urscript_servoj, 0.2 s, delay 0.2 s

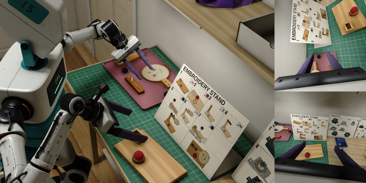R joints 85 64 -45 125 86 -81 -150, 482 -196 345, 66 39 -64, 50 -86 0, 128. L joints 58 61 -32 135 -113 101 1, 458 261 217, 60 -6 -80, -67 -58 -46, 57. Torso joints 313. Base. Camera 621 -1086 1275, -11 75 -65, 99 14 0
servoj([1.4794, 1.1206, -0.7839, 2.1768, 1.5036, -1.4140, -2.6174]) # right
rq_move(0) # right
servoj([1.0037, 1.0651, -0.5542, 2.3589, -1.9762, 1.7541, 0.0184]) # left
rq_move(142) # left
set_torso([0.313])
set_base([0.000, 0.000, 0.0000])

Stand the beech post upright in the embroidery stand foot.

servoj([1.4801, 1.1200, -0.7844, 2.1769, 1.5025, -1.4153, -2.6165]) # right
servoj([0.8694, 1.3630, -0.4402, 2.4481, -1.9932, 1.7059, 0.1802]) # left
set_base([0.000, 0.000, 0.0003])
